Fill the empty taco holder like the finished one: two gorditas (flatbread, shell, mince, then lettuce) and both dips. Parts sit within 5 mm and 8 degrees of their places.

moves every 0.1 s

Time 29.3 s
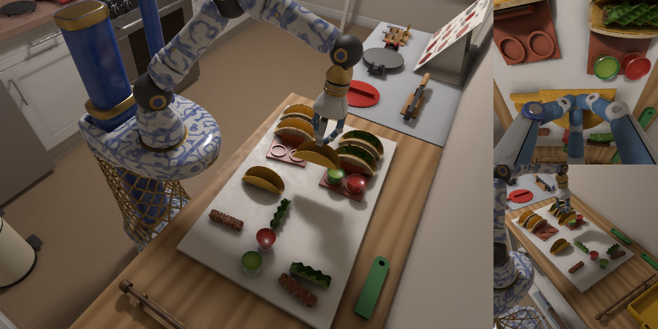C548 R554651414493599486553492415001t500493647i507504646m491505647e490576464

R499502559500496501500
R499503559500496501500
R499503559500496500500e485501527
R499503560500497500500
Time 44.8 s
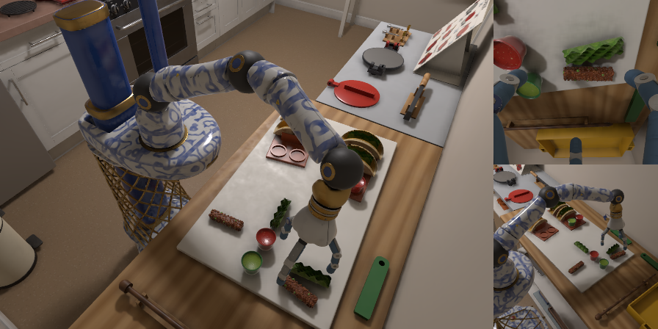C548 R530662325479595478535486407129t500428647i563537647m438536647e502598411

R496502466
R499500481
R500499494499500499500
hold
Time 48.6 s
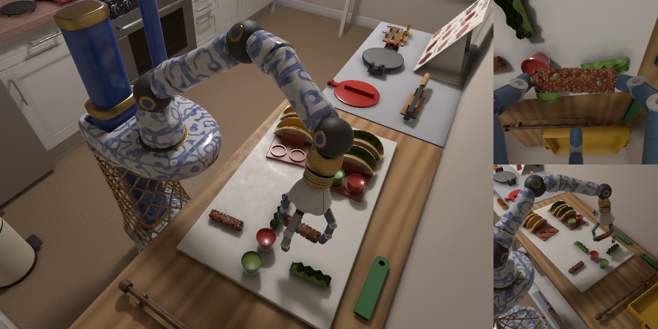C548 R531657344482595475542484411100t500437647i552530647m457526647e501587426

R506500559501496501500e493481548
R507500559501496501500t500508500i493494500m503498499e490483546
R507500559500496500500e488485544
R506500559500496500500e486486542
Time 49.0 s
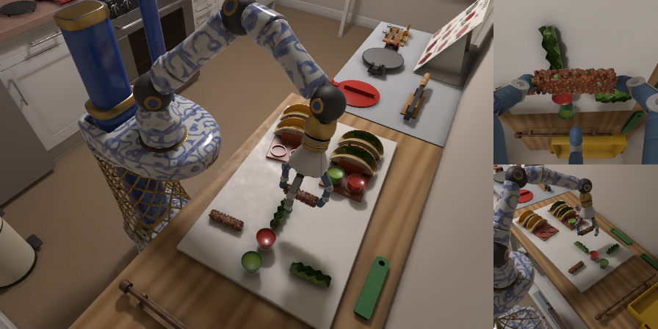C548 R533657368484595473547484413096t500439647i550530647m459524646e497580446

R506501559501495501500e484488540
R506502559501495501500e484491537
R506502558501496500500
R506502559501496500500
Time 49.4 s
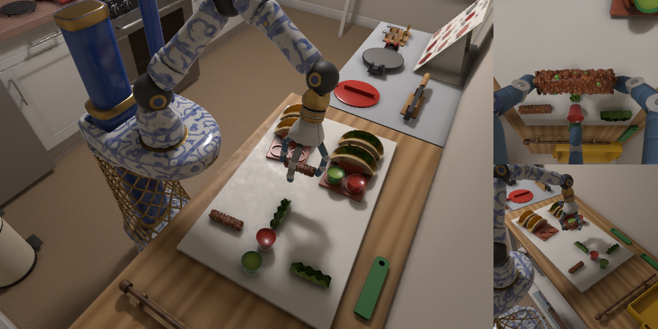C548 R536658393486595473553484417094t500440647i550530647m459524646e490575462

R506503559501496501500
R507503558500496501500
R507503558500496500500e483501529
R506503558501495500500e484502528
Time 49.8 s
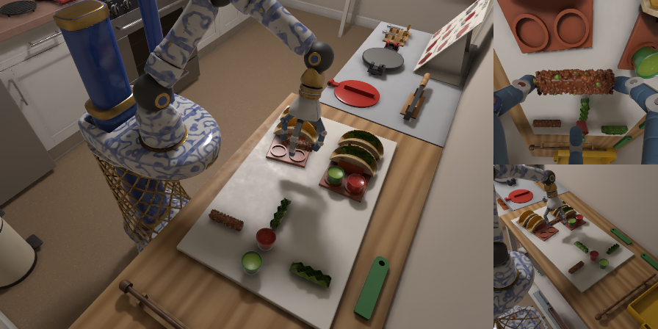C548 R538659417487595471558484420093t500440647i549529647m459524646e482574475

R506503558501495500500
R506503557500496500500
R505503553500496500500
R505502548501496500500
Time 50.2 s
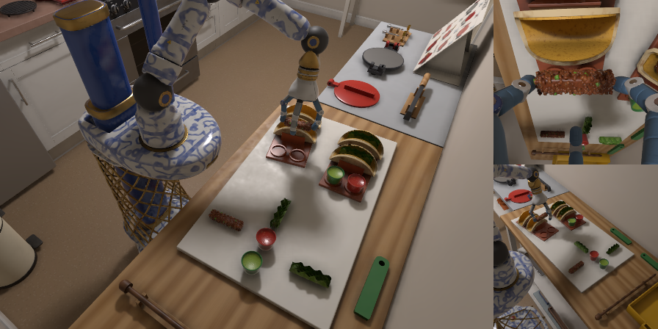C548 R541660440489595470563484424093t500441647i549529647m459524646e476575485

R503501533
R502501517501499501500
R501500506
R500499501500500500500
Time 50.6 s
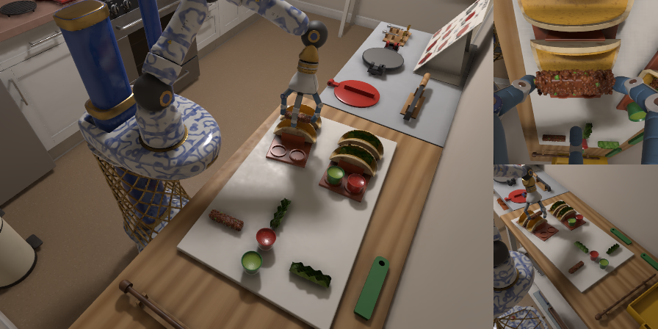C548 R542661447489595471565485425093t500441647i549529647m459524646e475576488

hold
R500500500
hold
R500505499
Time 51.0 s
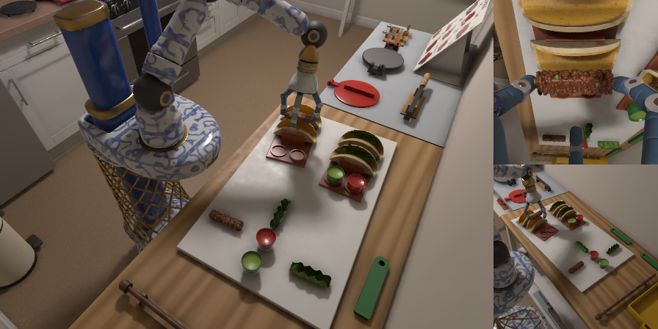C548 R542661447489595471565484425092t500441647i548528647m459524646e474576488

R500511499
R501518500501500500500
R501523500e508511505
R500523500
